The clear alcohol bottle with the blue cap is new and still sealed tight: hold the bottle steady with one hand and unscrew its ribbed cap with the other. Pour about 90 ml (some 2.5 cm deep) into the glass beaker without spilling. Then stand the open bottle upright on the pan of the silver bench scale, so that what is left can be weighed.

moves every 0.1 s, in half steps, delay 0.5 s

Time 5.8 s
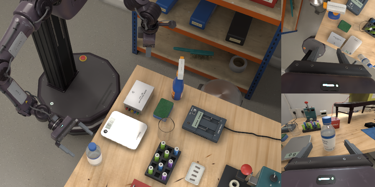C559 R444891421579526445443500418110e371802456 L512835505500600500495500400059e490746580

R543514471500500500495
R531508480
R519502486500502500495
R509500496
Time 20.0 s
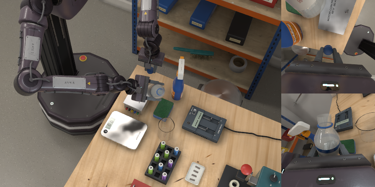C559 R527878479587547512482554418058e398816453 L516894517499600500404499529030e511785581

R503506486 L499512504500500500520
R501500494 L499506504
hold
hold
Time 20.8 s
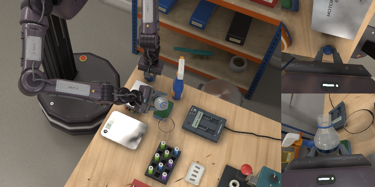C559 R530882470584551519476565428058e401817453 L516910517500600500404500529036e511799580

L500498502
hold
hold
R499500504513500505500 L499482504
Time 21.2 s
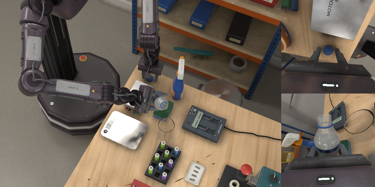C559 R530882470584551518476565428058e401817453 L516910517500600500404500529050e510799580

R496504507527500508500 L499462504
R496504507530500511500 L499440504
R496504509532500511500 L498426502
R496504509534500512500 L500420502
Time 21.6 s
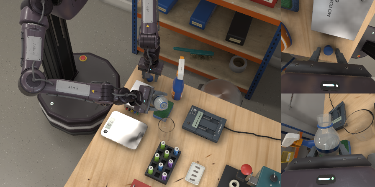C559 R530882469584551518476565428058e401817453 L516910517500600500404500529050e510799580

R494506507534500514500 L497420503
R496504507534500512500 L497422503e502454509
R496502507532500511500 L499424504e497456503
R497498505527500510500 L499438504e497462505
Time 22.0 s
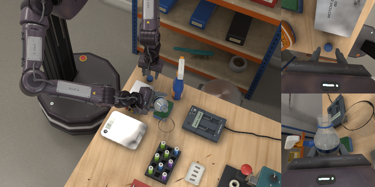C559 R530884470581552527472574439058e402818453 L516902517500600500404500529050e512795582

R499490506521500507500 L497456503e496476501
R499488504515500505500 L499476504e497492497
R498490502509500504500
R497492503507498504500
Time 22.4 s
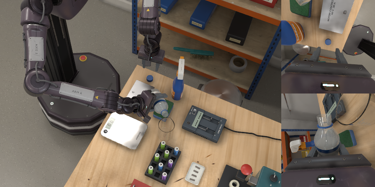C559 R529885471576551539465584458058e406819454 L516887517500600500404500529050e514784585

R499494504506500501500
R499494504506500501500
R497494503
R500494502504500501500
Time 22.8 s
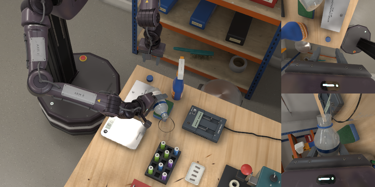C559 R529885472573548549458588476058e408820455 L516875517500600500404500529050e514778587

R498494502506500501500
R497494503505500503500
R500494502503500503500
R500494502504500501500
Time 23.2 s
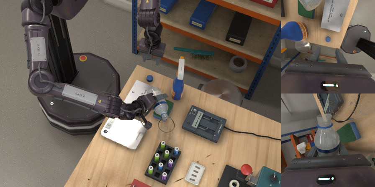C559 R529884472572546552457588481058e409820455 L516875517500600500404500529050e514778587

R498494502504500501500
R497494503504500501500
R499494504504500501500
R499496504505500503500
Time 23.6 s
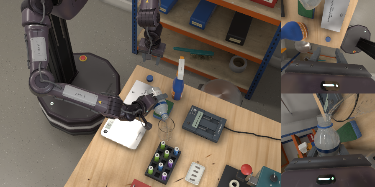C559 R528883472571545554455588484058e409820455 L516875517500600500404500529050e514778587

R500494502
R500494502504500501500
R498494502504500501500
R498494502504500501500
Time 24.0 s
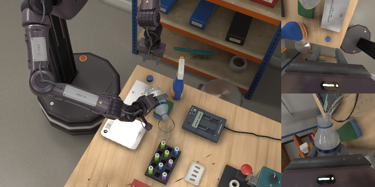C559 R529882472570545555455588487058e410820455 L516875517500600500404500529050e514778587

R500492502504500501500
R499494504504500501500
R499494504
R497496503502500500500
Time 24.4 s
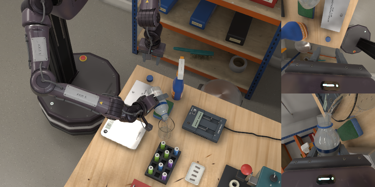C559 R529882472570543557453588490058e411821455 L516875517500600500404500529050e514778587

R497494503502500500500
R498496502502500500500
R500496502
R499496504502500502500
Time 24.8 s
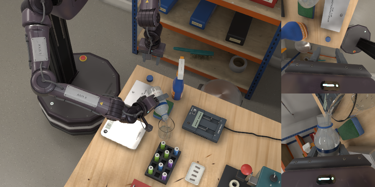C559 R529881472569542558452588493058e411821455 L516875517500600500404500529050e514778587

hold
hold
hold
hold
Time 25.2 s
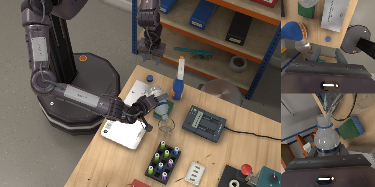C559 R529880472569542559452588495058e411821455 L516875517500600500404500529050e514778587

hold
hold
hold
hold
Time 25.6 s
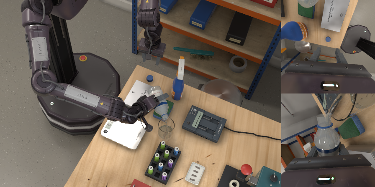C559 R529880472569542559451587496058e411821455 L516875517500600500404500529050e514778587

hold
hold
R500500502497500497500
R499508504485500495500
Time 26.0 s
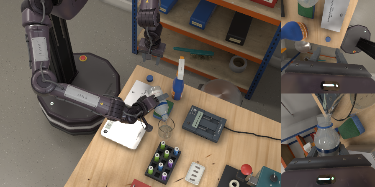C559 R529880472569542559451587496058e411821455 L516875517500600500404500529050e514778587

R497518503472500490500
R497520503464500488500
R498518502464500488500
R500508500464500486500
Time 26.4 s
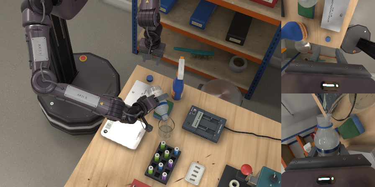C559 R529880472569542559451587495058e411821455 L516875517500600500404500529050e514778587

R500500500466500486500 L500498502
R500492498466500488500
R500490498464500488500
R500490498464500488500
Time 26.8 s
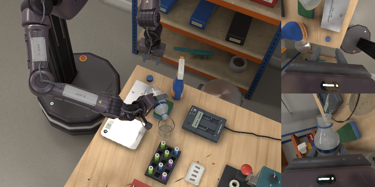C559 R529884472572547551457588479058e409820455 L516875517500600500404500529050e514778587

R498490500466500486500
R500488498466500486500
R500490498468502489500
R500492500479502493500
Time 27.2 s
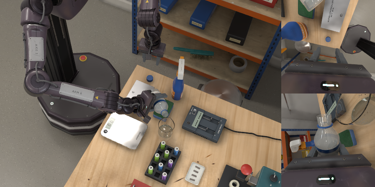C559 R529885471576551540465584459058e405819454 L516875517500600500404500529050e514778587

hold
hold
hold
hold
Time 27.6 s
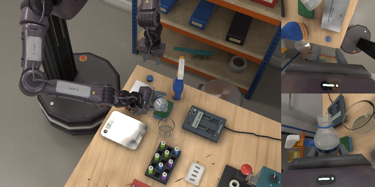C559 R529883470582552524474571434058e401818453 L516875517500600500404500529050e514778587

hold
hold
hold
hold
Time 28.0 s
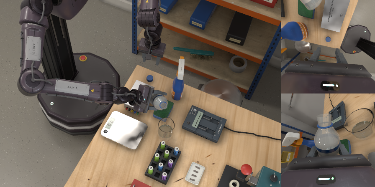C559 R529882470584551518475565428058e400817453 L516875517500600500404500529050e514778587

hold
R493494496493498496500
R486492491483498494500
R475490482475500491500
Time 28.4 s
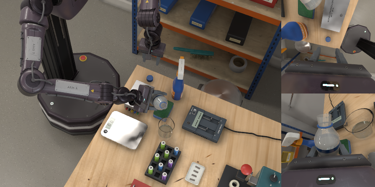C559 R529882470584551518475565428058e400817453 L516875517500600500404500529050e514778587

R467488474468502489500
R460488469464502488500
R458490468464500488500
R454494465466500488500
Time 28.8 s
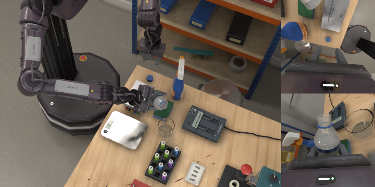C559 R529882469584551518477564427058e400817453 L516875517500600500404500529050e514778587

R455494464466500486500
R454498465464500486500
R454500465464502488500
R456502468466502488500
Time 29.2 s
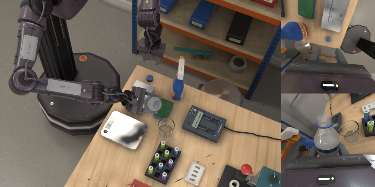C559 R522880463588547505480547414058e393814453 L516875517500600500404500529050e514778587

R458508468468500487500
R454522467475500491500
R453534469485502495500
R468538479
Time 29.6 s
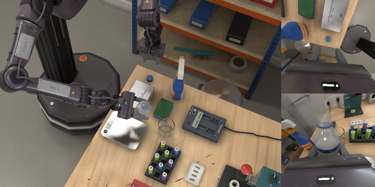C559 R512879455592538494484524404058e385811453 L516875517500600500404500529050e514778587

R485536493
R496526499e518516500
R498518502
R500512502
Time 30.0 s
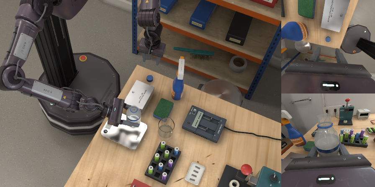C559 R502882447595527486485502401058e382811454 L516875517500600500404500529050e514778587

R498512502
R500506502
hold
hold
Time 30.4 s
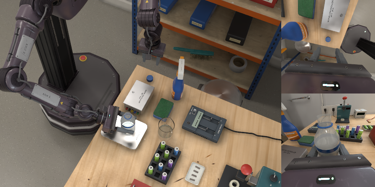C559 R498890444595526485484500401058e383814455 L516875517500600500404500529050e514778587

R499502504500500500530
hold
hold
hold
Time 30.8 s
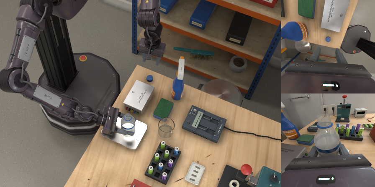C559 R498893443595526484484500401058e384816455 L516875517500600500404500529050e514778587

hold
hold
hold
hold
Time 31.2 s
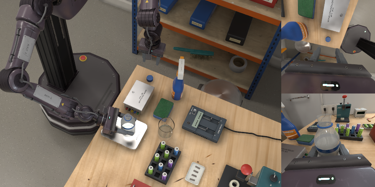C559 R498893443595526484484500401058e384816455 L516875517500600500404500529050e514778587

R495496503
R480492506
R461486510
R436476513
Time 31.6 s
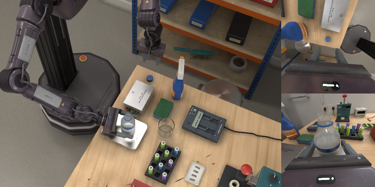C559 R498893444595526485484500401088e385816455 L516875517500600500404500529050e514778587

R421466516
R417456517
R423452516
R442458514
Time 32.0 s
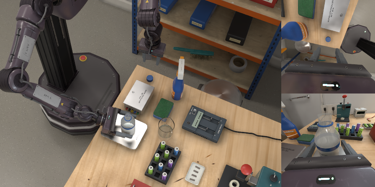C559 R496893444595526484484500401088e383815455 L516875517500600500404500529050e514778587

R461468510
R480482506
R493494503
hold
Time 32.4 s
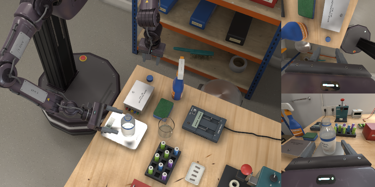C559 R482887446595526484484500401088e374804455 L516875517500600500404500529050e514778587

hold
hold
hold
hold
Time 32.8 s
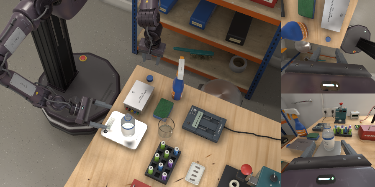C559 R471879448595526484484500401088e370795456 L516875517500600500404500529050e514778587

hold
hold
hold
hold
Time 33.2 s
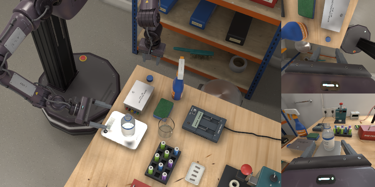C559 R471879448595526484484500401088e370795456 L516875517500600500404500529050e514778587

hold
hold
hold
hold
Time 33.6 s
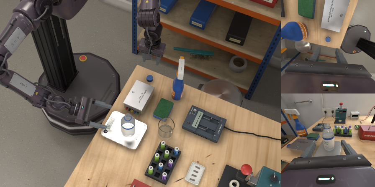C559 R471879448595526484484500401088e370795456 L516875517500600500404500529050e514778587

hold
hold
hold
hold
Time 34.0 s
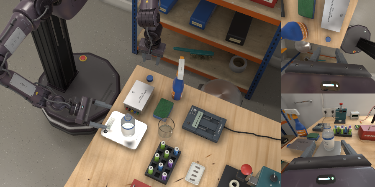C559 R471879448595526484484500401088e370795456 L516875517500600500404500529050e514778587

hold
hold
hold
hold
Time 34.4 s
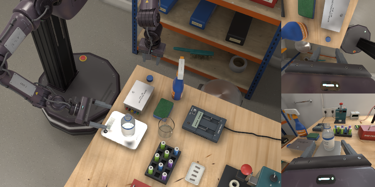C559 R471879448595526484484500401088e370795456 L516875517500600500404500529050e514778587

done
